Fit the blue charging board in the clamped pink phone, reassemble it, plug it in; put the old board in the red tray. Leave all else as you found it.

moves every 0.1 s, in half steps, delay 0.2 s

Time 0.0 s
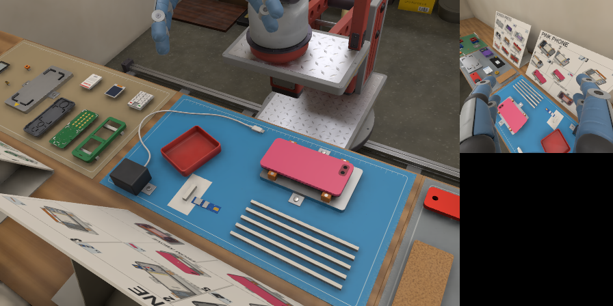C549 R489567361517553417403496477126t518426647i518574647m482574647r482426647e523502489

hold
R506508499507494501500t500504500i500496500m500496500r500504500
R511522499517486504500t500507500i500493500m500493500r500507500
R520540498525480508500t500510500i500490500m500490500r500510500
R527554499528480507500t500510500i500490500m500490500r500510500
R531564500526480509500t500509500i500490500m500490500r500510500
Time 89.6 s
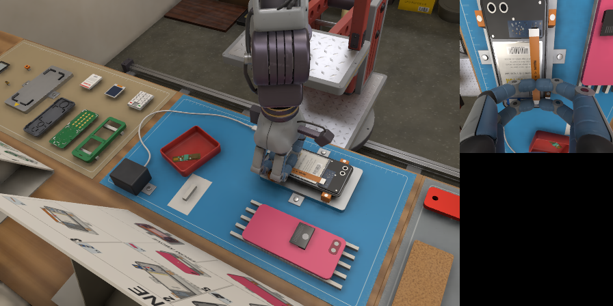C549 R507644362498600501449500414000t518493629i518506629m482511632r482489632e513514427

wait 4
Rt500501498i500497497m500493495r500508495
Rt500496500i500503500m500498497r500502497
Rt500492501i500509501m500503499r500497499
Rt500492502i500510502m500504500r500496500
Rt500495501i500507501m500505500r500496500
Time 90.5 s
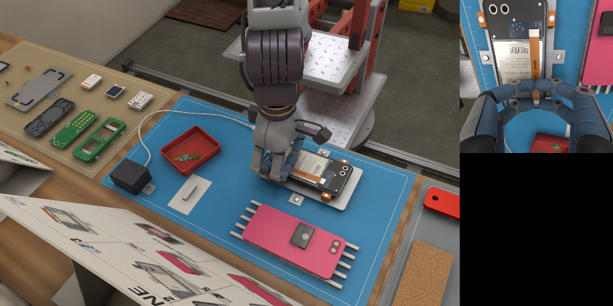C549 R507644362501600500449500414000t518492629i518506629m482511631r482489631e512514428

Rm500503500r500498500
Ri500501500m500501500
hold
hold
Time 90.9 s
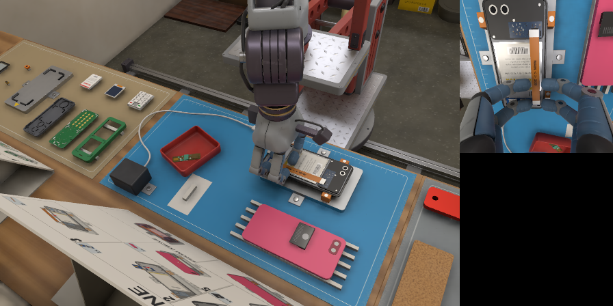C549 R507644362501600500449500414014t518485630i518515630m482515630r482485630e512514428

R501478496495500491500t500499500i500501500m500501500r500499500
R503460484490500481500t500496500i500505500m500504500r500496500
R509466451483500473500t500492500i500508500m500508500r500492500
R520488416481500469500t500490501i500510500m500510500r500490500
R527500395481502466500t500489500i500511500m500511500r500489500
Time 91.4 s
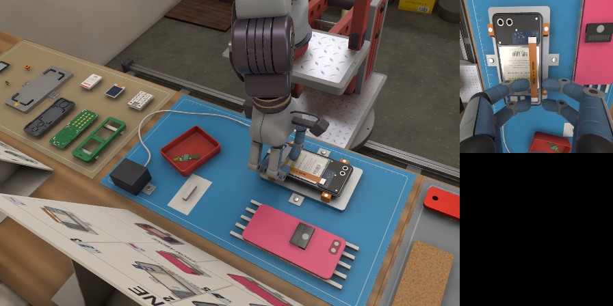C549 R508639361507600496449500414017t518483630i518516630m482516630r482484630e511512431

R528502391481502466500t500493500
R527502392478500467500t500496500
R525504401478500467500
R519514427480502471500
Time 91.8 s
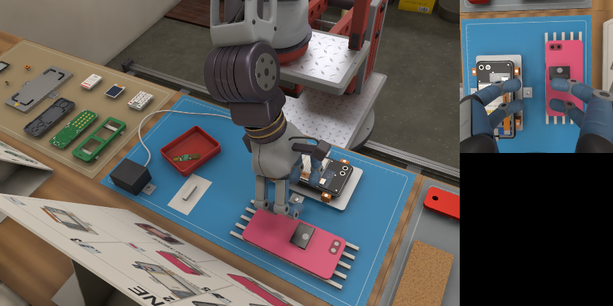C549 R514638338531593482448501414042t518471631i518529630m482529631r482471631e507518422

R511522455483502476500
R504516480489500485500
R501508493495500493500
hold
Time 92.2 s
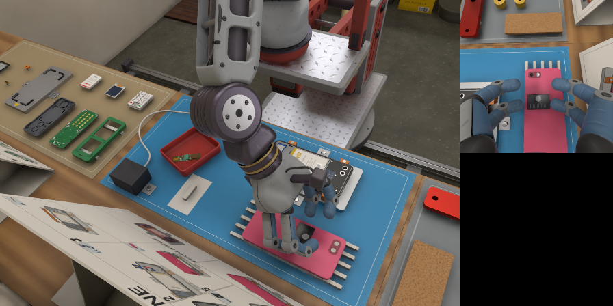C549 R518640325547584472448500415044t518470631i518530630m482530631r482470631e503525412

hold
hold
R500506500
R500510500
R499512502
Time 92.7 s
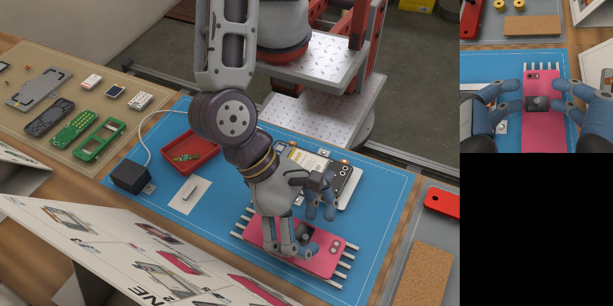C549 R518641324549582470448500415044t518470631i518530630m482530631r482470631e502526411

R499510502
R500510500
R500508500
R500506500
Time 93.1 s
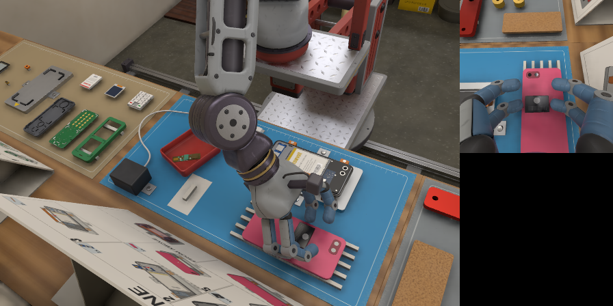C549 R518642324549582470448500414044t518470631i518530630m482530631r482470631e501527410

R500506500
R500500500
hold
Rm500501501
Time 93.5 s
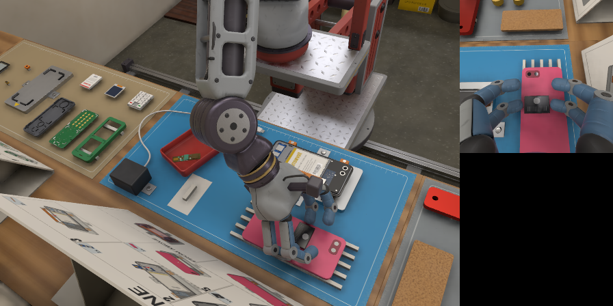C549 R518644324549582470448500414044t518470631i518530630m482529630r482470630e501528409

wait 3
R500496500t500502499i500499500m500499500r500501500
R500494500t500506499i500495500m500495500r500505500
Rt500509500i500492500m500492500r500508500
R501500498t500511500i500490500m500489500r500510500
Rt500508500i500489500m500490500r500510500
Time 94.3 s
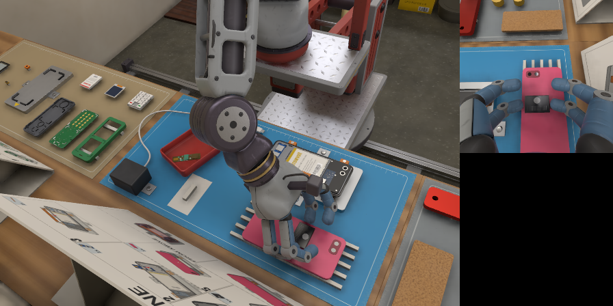C549 R518643324549582470448500414043t518471631i518530630m482529631r482471630e501527410

Rt500506500i500495500m500500499r500500499
Rt500498500i500496500
R500504500t500499500
Rt500501500
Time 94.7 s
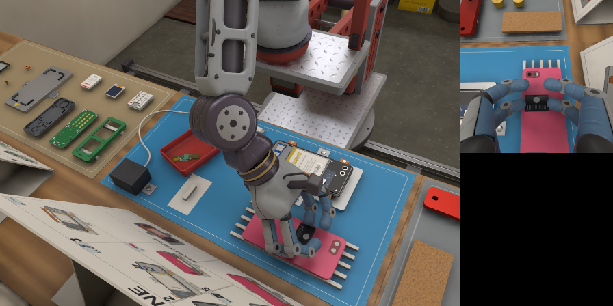C549 R518643324549582470448500415018t518483630i518518630m482525633r482475632e501527410

R500498500
Rt500498500i500499500m500498500r500502500
R500496500t500499498i500496498m500495498r500505498
R500496500t500501498i500493497m500491497r500508497
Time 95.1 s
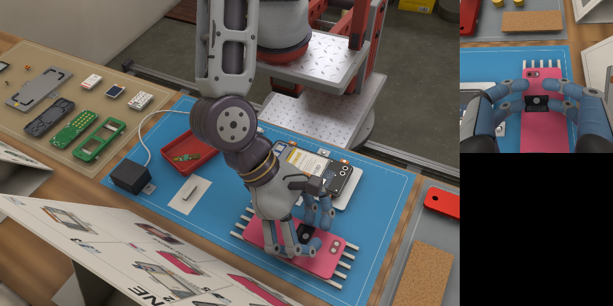C549 R518643324549582470448500415016t518484631i518516630m482525631r482474630e501527410

R500494500t500504498i500493496m500491496r500509496
R500494500t500503499i500495498
R500492500i500498499
R500490500
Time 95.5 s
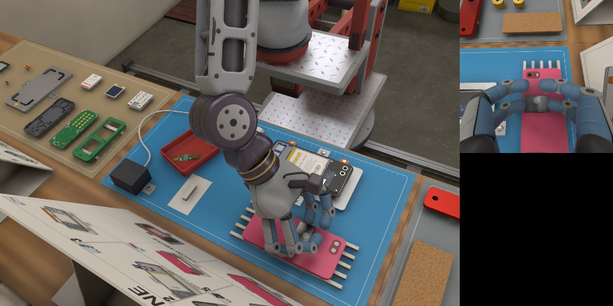C549 R518642324549582470448500415010t518484629i518510628m482525631r482474630e501527410

R500488500
hold
hold
hold
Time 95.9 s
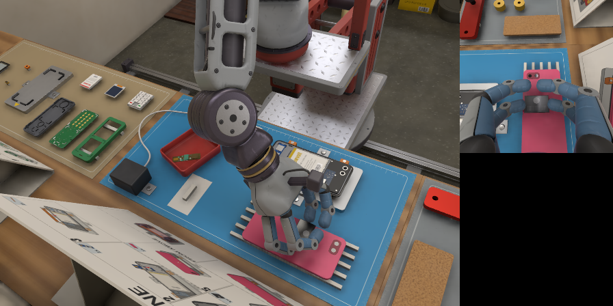C549 R518640324549582470448500415007t518486628i518508627m482525631r482474630e502526411

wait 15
R499498502
R500488510
R498478524
R495480550
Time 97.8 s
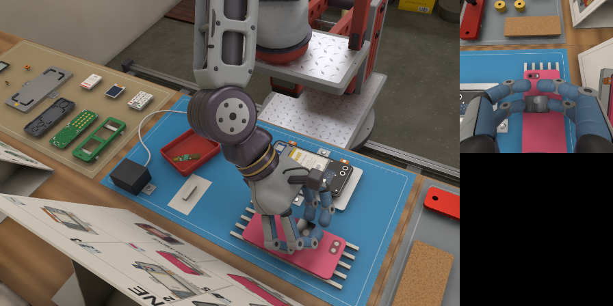C549 R518640324549582470448500414007t518486628i518508627m482525631r482474630e502526412

R492492576
R489496592
R490498598
R490498600
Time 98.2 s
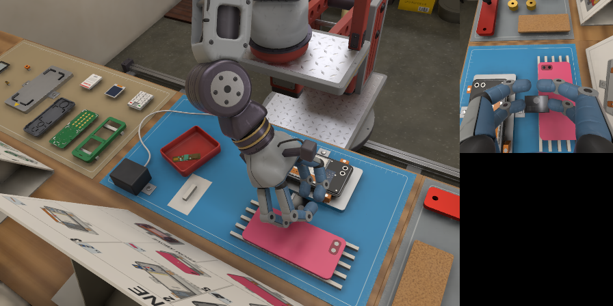C549 R517637334549582470448500415007t518486628i518508627m482525631r482474630e502520419

R490500600
R491500593501500498500
R491500580
R493506559
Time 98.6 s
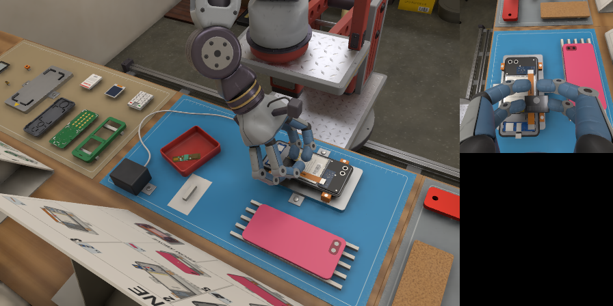C549 R515636354549582470448500415007t518486628i518508627m482525631r482474630e502513431

R495514537
R499512517
hold
R500500500
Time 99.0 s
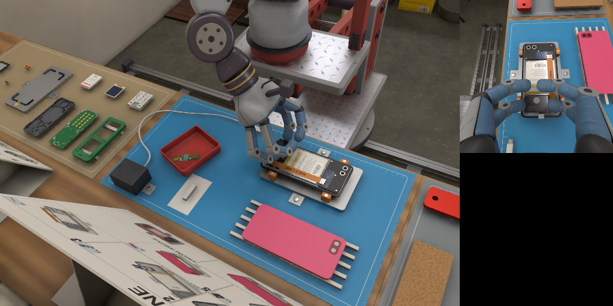C549 R513638367549582470448500415007t518486628i518508627m482525631r482474630e501510438

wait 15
R500502500t500502499i500497499m500487495r500513495
R500506500t500506497i500491495m500481491r500519491
R500510500m500480490
R500510500r500520491
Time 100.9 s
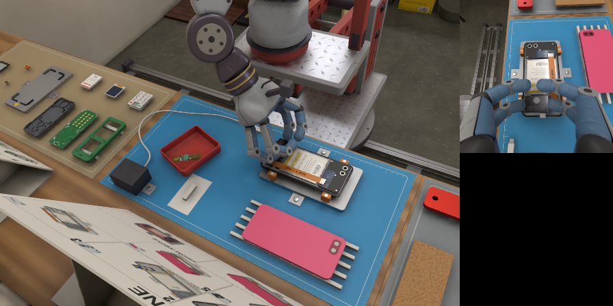C549 R513638368549582470448500415006t518486628i518508627m482525631r482474630e501510438

R500508500t500501500i500498499m500481491r500518492
R500506500t500497502i500503502m500488495r500512495
R500506500t500493503i500509505m500494498r500506498
R500508500m500495498r500505498
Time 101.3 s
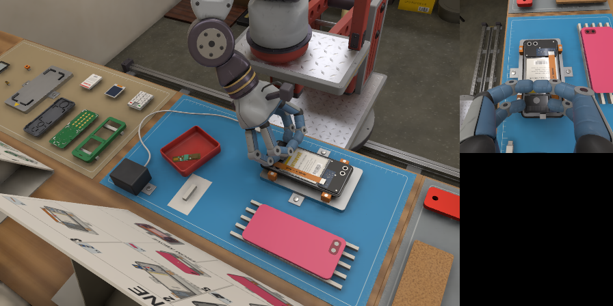C549 R513640368549582470448501415000t518490626i518503624m482525631r482474631e500511436

R500510500t500500499i500501500m500488495r500512495
R500512500500500500500t500507496i500490494m500482492r500519491
R500514500t500508496i500488493m500481492r500520491
Rt500505498i500492495
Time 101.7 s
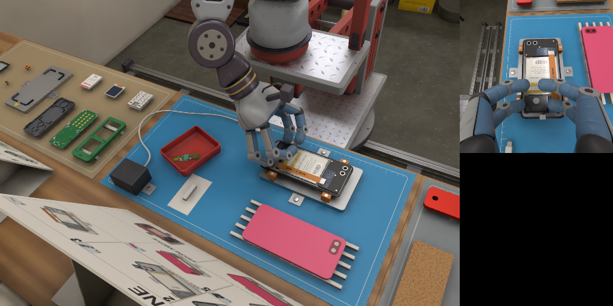C549 R513640368549582470448500415011t518484629i518510628m482525630r482474630e500511436

Rt500501500i500498499m500482493r500520491
Rt500497502i500504502m500489497r500513495
Rt500493503i500509504m500495500r500507498
Rt500494503
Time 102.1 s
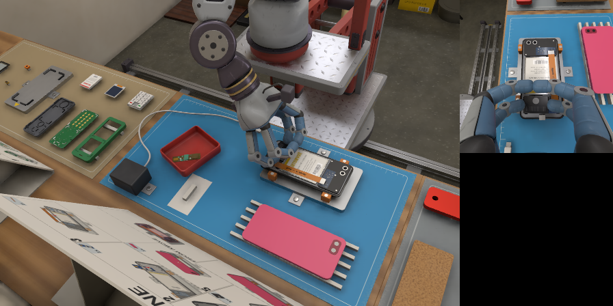C549 R513641368548582470448499414000t518489626i518503624m482524629r482473631e500511436

R500500500500500500500t500501500i500499500m500488497r500514495
Rt500508496i500490494m500482493r500521491
Rm500481492r500521490
hold
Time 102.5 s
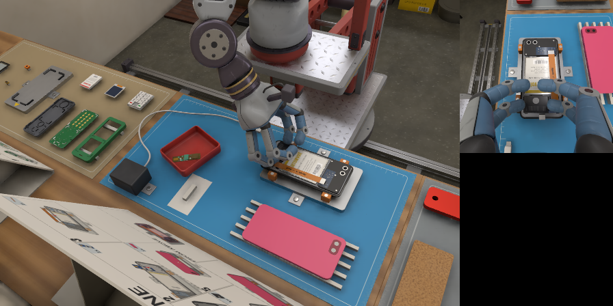C549 R513641368548583470448499414009t518484629i518510627m482524629r482473631e501511436

R500500500500500500500t500502500i500497499
hold
Rt500501499
hold
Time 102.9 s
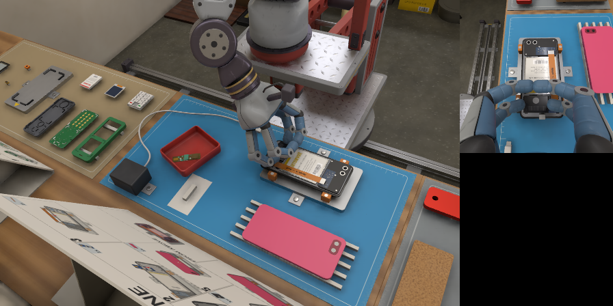C549 R513641368548583470448499414000t518490626i518503624m482524630r482474631e501511436

Ri500497498
Rt500498501i500503500m500486494r500516492
Rt500490503i500515504m500495498r500507496
Rt500483505i500524506m500503500r500499499
Rt500484505i500522506m500504501r500498500
Ri500514503m500505501r500497500
